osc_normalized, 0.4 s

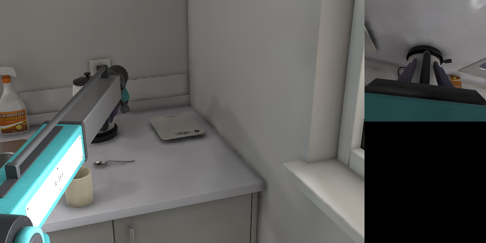R 373 960 87, -15 60 -78, -97 -24 0, 56. Camera 173 -689 756, 27 88 -38, 95 -30 -2

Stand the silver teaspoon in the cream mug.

[0.092, -0.366, 0.193, -0.085, -0.058, 0.068, 0.47]
